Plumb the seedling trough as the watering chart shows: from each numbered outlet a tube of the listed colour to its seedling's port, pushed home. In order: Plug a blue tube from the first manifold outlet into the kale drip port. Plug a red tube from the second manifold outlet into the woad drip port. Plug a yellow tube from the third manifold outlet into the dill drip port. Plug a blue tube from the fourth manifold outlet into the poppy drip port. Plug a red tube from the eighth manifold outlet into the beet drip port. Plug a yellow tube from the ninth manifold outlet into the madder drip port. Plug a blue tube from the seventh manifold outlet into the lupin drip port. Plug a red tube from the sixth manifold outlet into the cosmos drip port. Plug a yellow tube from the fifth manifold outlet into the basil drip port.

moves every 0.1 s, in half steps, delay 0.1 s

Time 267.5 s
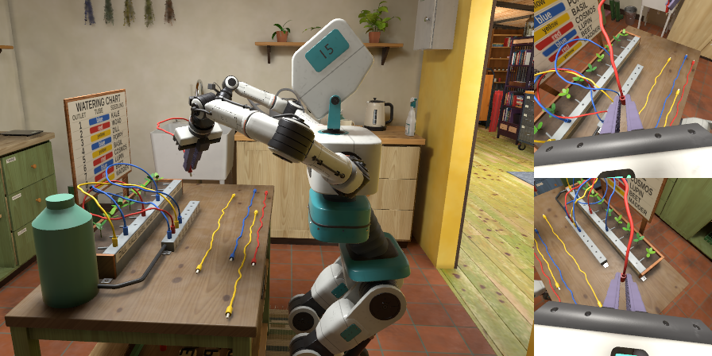C516 R433583682460582458435507576012e529556718 L438583569469575558581489557012e512544478

R448530497489514507500 L483536587512488504500e473486537
R447534498491514505500 L484540593511486506500e468478549
R450532501492516506500 L485542594509486505500e466472560
R450532501492516506500 L487542595509488505500e468468574
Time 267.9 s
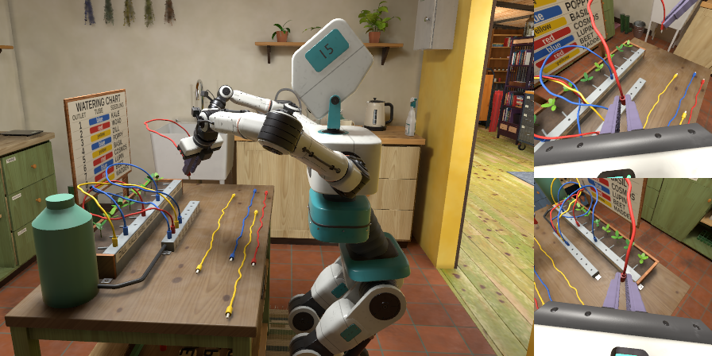C516 R422590681452576457444512582012e526559717 L434592588461569560576487564012e506541485

R450534501493514505500 L485542594509488505500e472462588
R449534500493514505500 L484542593509488505500e479456602
R453534498493512505500 L483540587506488505500e480464607
R464538494497510507500 L489546574502490507500e477488592
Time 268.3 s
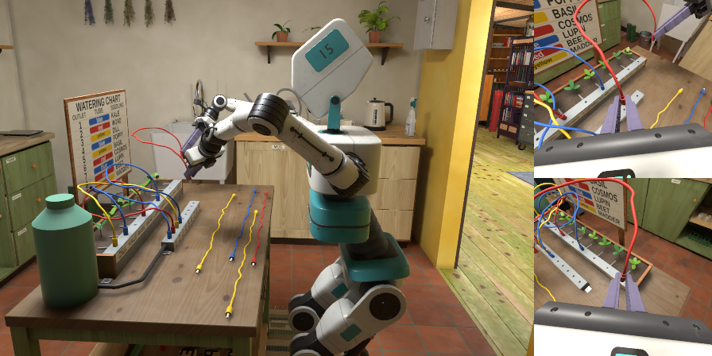C516 R411597681445572458453514587012e522562716 L431601609454564561570485570012e500533504

R472540487502508510500 L492554558498494509500e467520563
R484544482508504509500 L494558542495498509500e458546536
R489548478511500509500 L493558531493498512500e460554524
R494550479511500509500 L495558525491500511500
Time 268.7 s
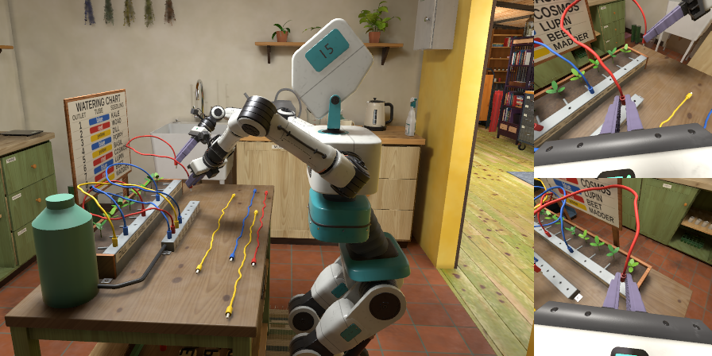C516 R405606678439570463456509589012e520565716 L430613620448563558568490573012e493536519

R496544479509500508500e502502501 L497554523491500511500
R498532483506500505500 L496542515494500508500
R499520489505498504500 L498528509496500505500
L500512503
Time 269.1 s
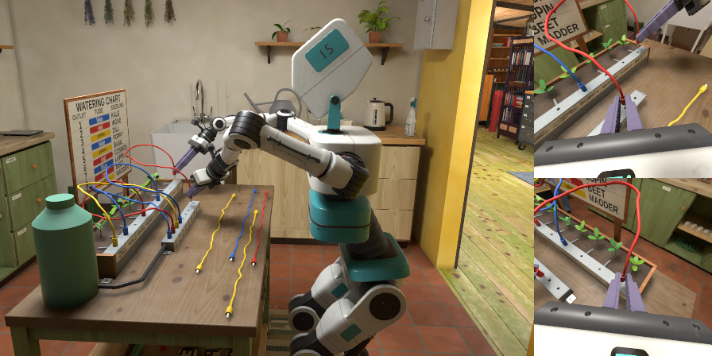C516 R404615674436569467455501589012e520566716 L429624624444562554568499573012e487546524

R501502498
hold
L500500500
hold
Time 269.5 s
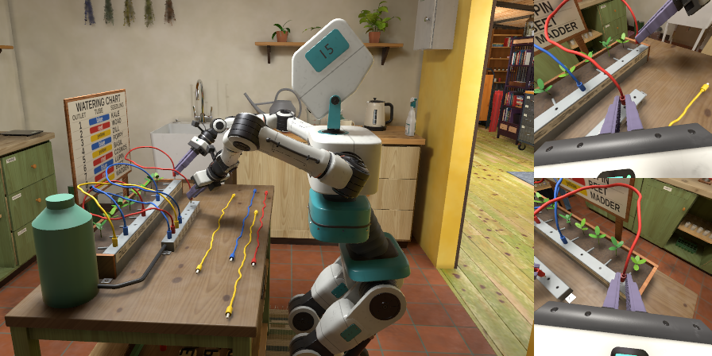C516 R405616673436569467455500589012e520566716 L429624625443562554568499573012e486547525

hold
hold
hold
hold
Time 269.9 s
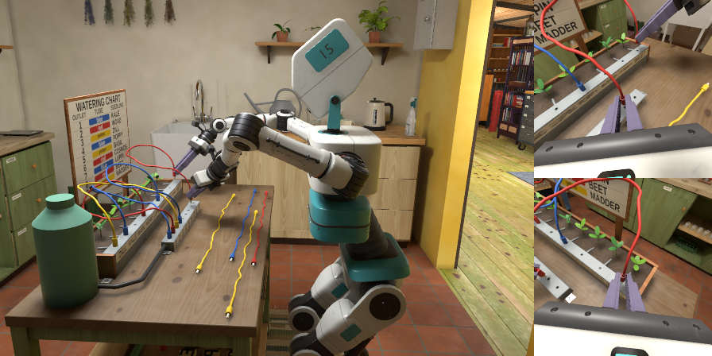C516 R405616673436569467455500589012e520566716 L429625625443563554568499573012e486547525

R500502500
R499510502 L500508500499500502500
R499518502502502501500 L501516498
R500518500 L500518500
R500514500 L500516500
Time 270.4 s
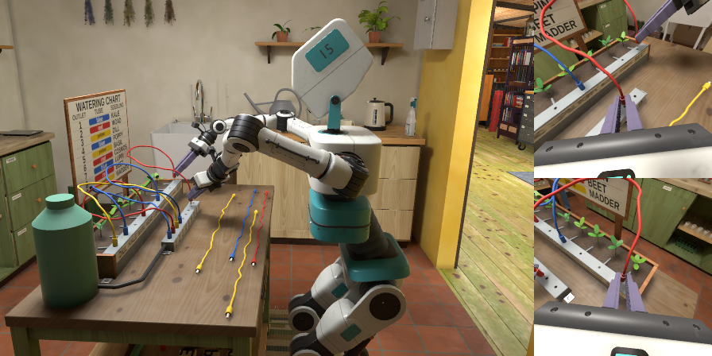C516 R404618674435569468455500589012e520567716 L429626625443562553568500573012e485549525

R500514500 L500514500
R500514500 L500514500
hold
hold
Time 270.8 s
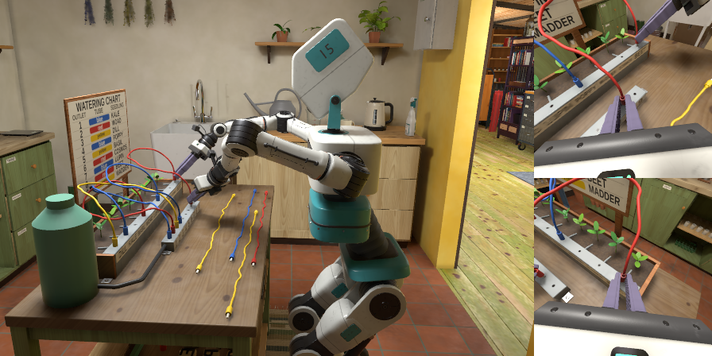C516 R405620673435569468455500590012e520568716 L429629625443562553568500573012e484552525

hold
R500520503 L501520498
R502534504 L504534495
R505540504 L504540495e493520499
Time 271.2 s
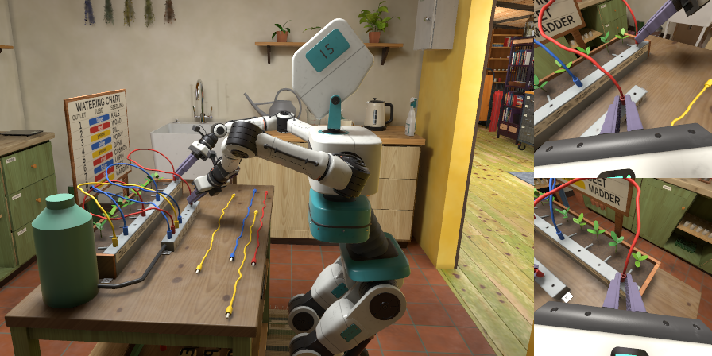C516 R405621673434568468455500590012e520568716 L429630625442562554568501573012e484553524

R505542504 L504542495
R500546503 L501548498
R494542501 L499542502
R499528502 L500528500
